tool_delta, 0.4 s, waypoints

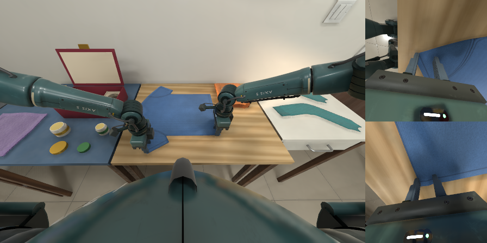R 165 473 359, 1 100 1, 1 -1 100, 32. L -156 473 271, 0 100 0, 0 0 100, 36. Base. Head 0 49. Camera 1288, 0 75 66, 100 0 0

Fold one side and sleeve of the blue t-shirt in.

R500499503501500499502 L500500503500500501500 B500500500
